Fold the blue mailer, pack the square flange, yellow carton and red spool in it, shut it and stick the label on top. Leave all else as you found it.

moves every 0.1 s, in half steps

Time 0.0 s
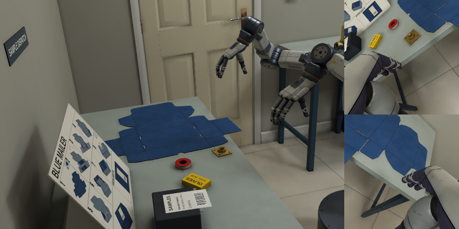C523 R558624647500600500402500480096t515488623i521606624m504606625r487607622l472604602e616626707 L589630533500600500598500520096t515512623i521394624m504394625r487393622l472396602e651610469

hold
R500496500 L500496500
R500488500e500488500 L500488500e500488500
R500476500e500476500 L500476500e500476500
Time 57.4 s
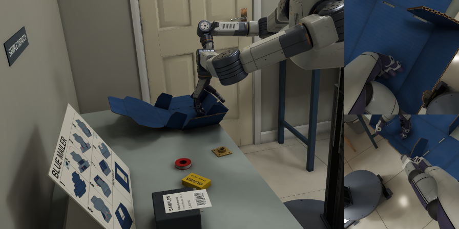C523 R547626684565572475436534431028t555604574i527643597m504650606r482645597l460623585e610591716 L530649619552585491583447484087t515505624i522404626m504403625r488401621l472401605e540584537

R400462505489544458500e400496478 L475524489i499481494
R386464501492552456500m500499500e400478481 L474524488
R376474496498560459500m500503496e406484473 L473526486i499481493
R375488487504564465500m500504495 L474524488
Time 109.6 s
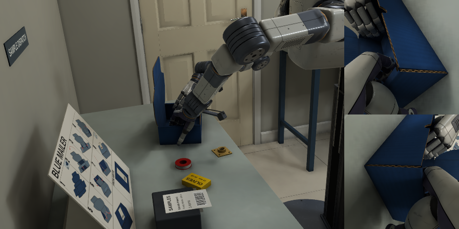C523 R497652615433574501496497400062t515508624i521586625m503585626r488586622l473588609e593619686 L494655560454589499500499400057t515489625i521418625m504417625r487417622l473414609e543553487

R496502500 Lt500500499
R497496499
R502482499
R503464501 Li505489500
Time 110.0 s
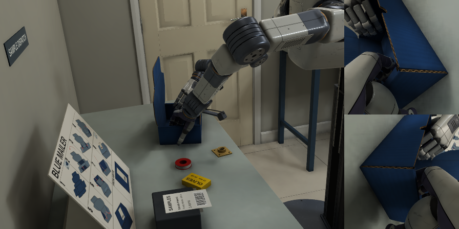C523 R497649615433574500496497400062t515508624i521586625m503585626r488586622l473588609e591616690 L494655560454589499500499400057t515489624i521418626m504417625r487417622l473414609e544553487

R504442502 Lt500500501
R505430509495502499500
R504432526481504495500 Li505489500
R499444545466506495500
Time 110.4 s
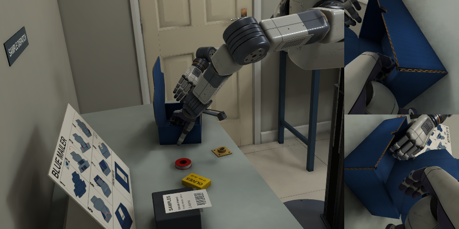C523 R499634618434575495494488401062t515508624i521586625m503585626r488586622l473588609e591612695 L494655560454589499500499400057t515489625i521418626m504417625r487417622l473414609e544553487

R490468569451510492500e552484539 Li505489500
R484490585443514490500e563498527
R467496600445516491500e550510509 Li505488500
R446492603455514495500
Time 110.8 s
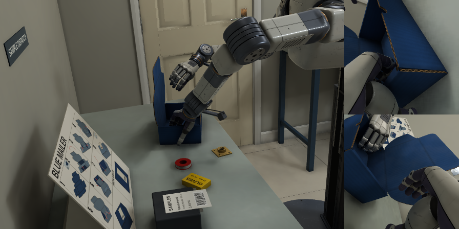C523 R495630636437572472484452414062t515508624i521586625m503585626r488586622l473588609e602610701 L494655560454589499500499400057t515489625i521418625m504417625r487417622l473414609e544553487

R425490581470508497500
R407490551487504498500
R412490509
R432494473499500498500
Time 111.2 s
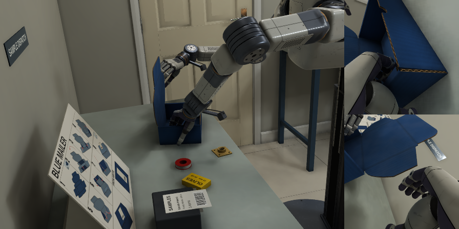C523 R479627644436569467481444419062t515508624i521586625m503585626r488586622l473588609e592613694 L494655560454589499500499400057t515489625i521418625m504417625r487417622l473414609e544553487

R476502456
R513506459e512502504
R542508470 Li505487499
R561510473
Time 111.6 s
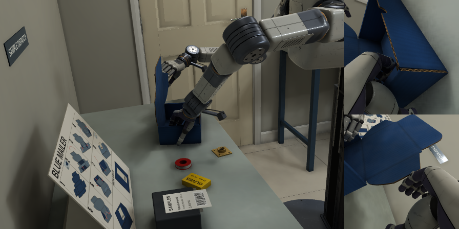C523 R483627637436569466481443420061t515508624i520583625m503585626r488586622l473588609e592613693 L494655560454589499500499400057t515489625i521418625m504417625r487417622l473414609e543553487

R563512464501500495500i501503500
R555512455501502490500i501503500
R544510445497508483500i501503500
R532510441491516477500
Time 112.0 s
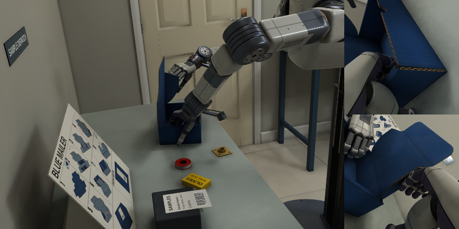C523 R495629627441574468472444422062t515508624i521585625m503585626r488586622l473588609e599612698 L494655560454589499500499400058t515489625i521417624m504417625r487417622l473414609e544553487

R520506444488526479500 Li504488501
R513502448487530482500
R509500453486534485500
R501500455486542485500
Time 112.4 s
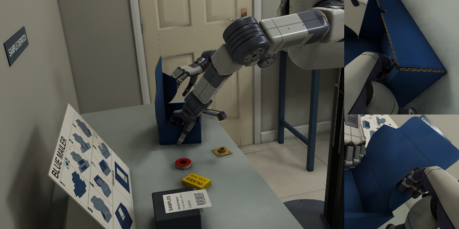C523 R498629616444578473449442436062t515508624i521585625m503585626r488586622l473588609e602618692 L494655560454589499500499400057t515489625i521417625m504417625r487417622l473414609e544553487

R493502453483552484500e543612327 Li505487500
R484502454483556484500i501503500e534592304
R477500458488556484500e515556325
R472500465490552487500e496528362
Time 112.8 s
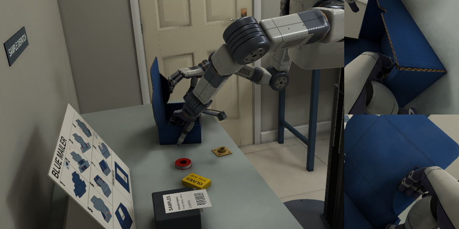C523 R496628607444582486424443469062t515508624i521585625m503585626r488586622l473588609e608637657 L494655560454589499500499400057t515489625i521417626m504417625r487417622l473414609e544553487

R468500470492544491500e483510398
R463502478494536494500e474500429
R460502484497528495500e469496449
R466504490498520497500e473494467
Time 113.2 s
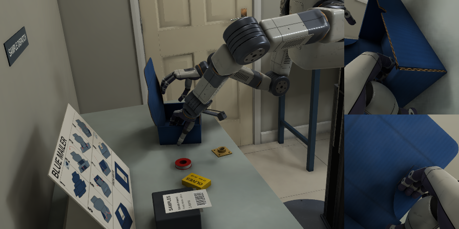C523 R489627603445584496417445490062t515508624i522586625m503585626r488586622l473588609e603637640 L494655560454589499500499400057t515489625i521417626m504417625r487417622l473414609e544553487

R474504495498514497500e479494480
R483504499m501501499e489498493
R493504500i499501500e496500500 Li505487499
R507504500500500496500e499500514
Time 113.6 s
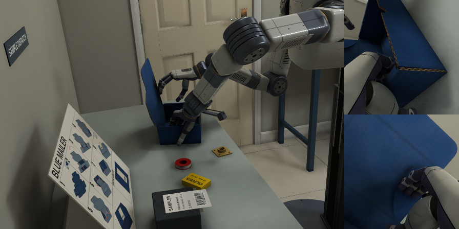C523 R488627602446584498416446495062t515508624i521586625m504585625r488586622l473588609e600637638 L494655560454589499500499400058t515489625i521417625m504417625r487417622l473414609e544553487

R522504501499500491500m500501500e499500529
R534504503498500489500e502500538
R544502504499500491500e508500544
R555502502500498493500e514498557
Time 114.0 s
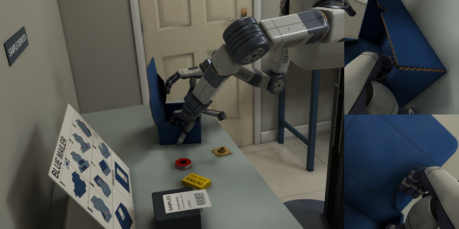C523 R497627603451587498413451495063t515508624i521586625m504586625r488586622l473588609e601637645 L494655560454589499500499400058t515489625i521417625m504417625r487417622l473414609e544553487

R562500502501496497500e518496569 Li506488500
R567498506501492502500e533498566
R566498509502488503500i500499500
R542500507
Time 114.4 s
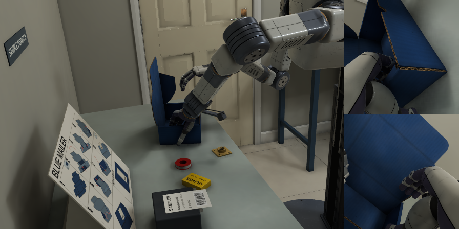C523 R512626604450586496414449489063t515508624i521587625m504586625r488586622l473588609e608636658 L494655560454589499500499400058t515489625i521417625m504417625r487417622l473414609e544553487

R511502503500496500500
R496504500i500499500 Li505488501
hold
hold
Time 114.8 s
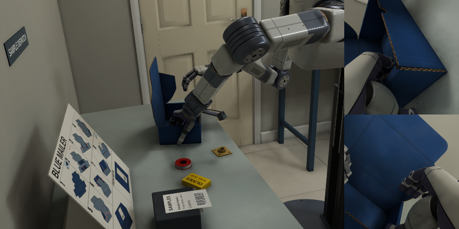C523 R513626604450586495415449488063t515508624i521586625m504586625r488586622l473588609e610636660 L494655560454589499500499400057t515489625i521417626m504417625r487417622l473414609e544553487

Li505488500
hold
R492506502
Li505488499
hold
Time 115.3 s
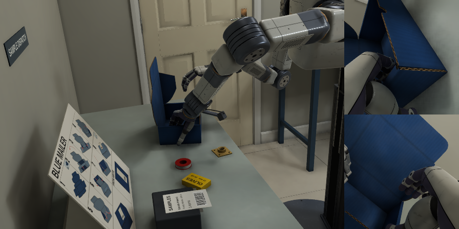C523 R512626604450586495415449488062t515508624i521586625m504586625r488586622l473588609e610636660 L494655560454589499500499400057t515489625i521417626m504417625r487417622l473414609e544553487

hold
hold
R484468500501504474500t500506500i500495500m500495500r500495500l500494500e437498454 L501512502t500502500i505486500m500498500r500498500l500498500
R473434498503508447500 L501494502
R459408487504508437500i500495500m500495500l500495500 L499460503i505489499l500499500
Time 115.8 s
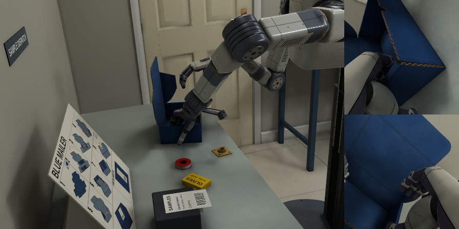C523 R510620604466594497406466491055t515512624i521582625m504582625r488582622l473583609e596635651 L495654560455589498500497400065t515491625i525406626m504416625r487415622l472413609e543551488

R454402481503506440500t500504500i500496500m500495500r500496500l500498500 L497424499i500500499
R461406482502504457500t500505500m500499500e348406442 L502416499i496509500
R467424485501502474500t500502500m500498500e387412498 L506430499i495511501
R467438487501502483500t500506500i500496500m500498500e395398566 L504440500499498498500
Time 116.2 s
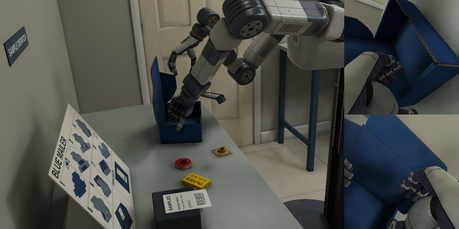C523 R502601600498600499400498494047t515517624i521578625m504579625r488578622l473581609e564617639 L495639559455589496500496400063t515491625i522411625m504415625r487415622l473413609e545535489

R458436485502502487500t500499500i500499500m500499500e402382581 L513452487505486492500i499504500
R448424484e417374555 L537466464514464480500e536478448
R440418473e433378529 L561480442519450470500e552502417
R429426468e446380514 L576490433523446468500e568522400
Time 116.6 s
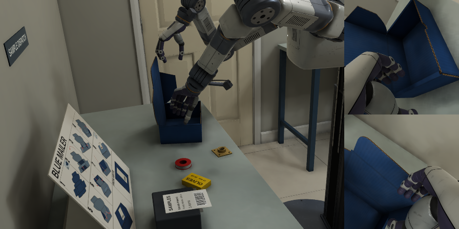C523 R492585597504600500400504494046t515516624i521577625m504578625r488578622l473581609e545591651 L502631553468595495523503403061t515491625i521415625m504415625r487415622l473413609e552529480

R421452473e461400509 L587500436521448469500e583550389
R416486488e477424509 L594510443519452470500e603582381
R431510498e488454507 L594524450517458474500e609602394
R462512499e496482505 L584542454513464478500e600600421
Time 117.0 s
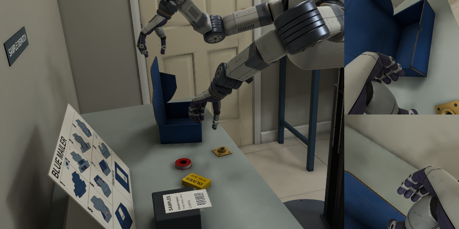C523 R476580593505600500400505495046t515516624i521577625m504578625r488578622l473581609e539573653 L523633540490599502557507418061t515491625i521415625m504415625r487415622l473413609e573545456

Re499498503 L561556465508476486500e572582456
L532570483505488492500
L505560497
L497534502
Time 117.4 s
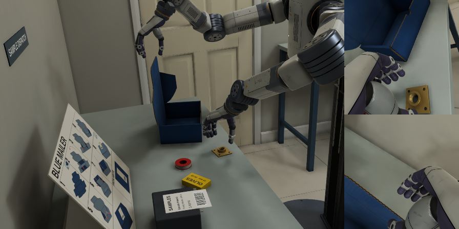C523 R475580593504600500400504494046t515516624i521577625m504578625r488578622l473581609e539573653 L531646536496600505566506425061t515491625i521415625m504415625r487415622l473413609e581559451

L498510501
hold
hold
hold
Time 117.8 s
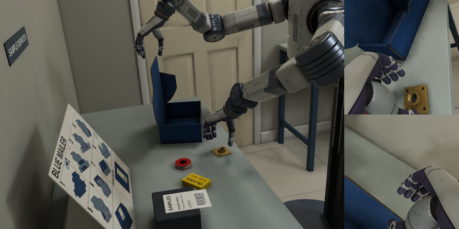C523 R475580593504600500400504494046t515516624i521577625m504578625r488578622l473581609e539573653 L531647536496600505566506425061t515491625i521415625m504415625r487415622l473413609e581559451

hold
R502500499 L500500500
R505498497 L502498499
hold
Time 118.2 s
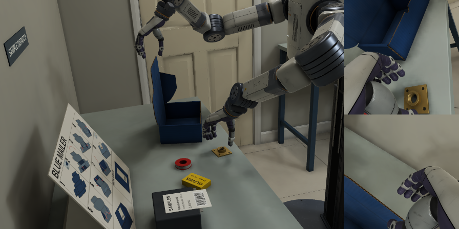C523 R475580593504600500400504494046t515516624i521577625m504578625r488578622l473581609e539573653 L531647536496600505566506425061t515491625i521415625m504415625r487415622l473413609e581559451

hold
hold
L498524501t500497500i500505500m500505500r500505500l500505500
L501544502
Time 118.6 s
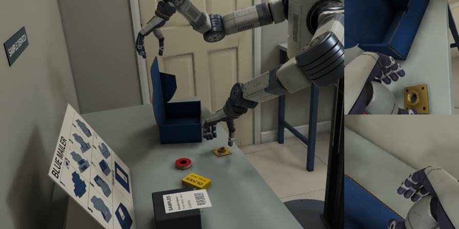C523 R475580592504600500400504494046t515516624i521577625m504578625r488578622l473581609e539573653 L531648536496600505566506425060t515491625i521416625m504416625r487416622l473414609e581560451

L500538500t500496500i500505500m500505500r500505500l500505500
L500520500t500497500i500505500m500505500r500505500l500505500
L498512501t500496500i500505500m500505500r500505500l500505500
L500510500t500496500i500505500m500505500r500505500l500505500
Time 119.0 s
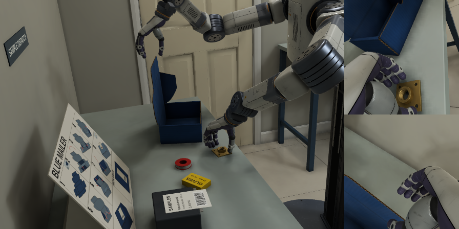C523 R475580592504600500400504494046t515516624i521577625m504578625r488578622l473581609e539573653 L531654536497600505566506425048t515487625i521423625m504423625r487423622l473422609e579564452

L500508500t500496500i500505500m500505500r500505500l500505500
Lt500495500i500505500m500505500r500505500l500505500
Lt500495500i500505500m500505500r500505500l500505500
Lt500494500i500505500m500505500r500505500l500505500
